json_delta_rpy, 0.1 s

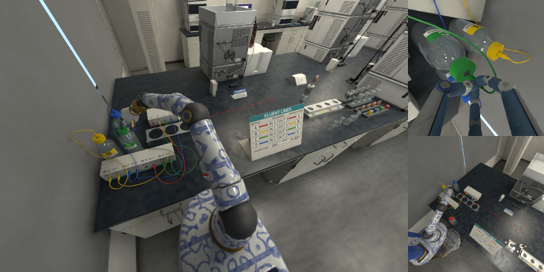R 701 370 260, 27 72 -64, 28 58 77, 0, tips 0 -3 138, 10 2 143, -10 3 143. Base. Camera 13 124 796, 62 -23 -75, -35 -94 0

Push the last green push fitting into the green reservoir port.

{"arm": {"grip": 0.16}}
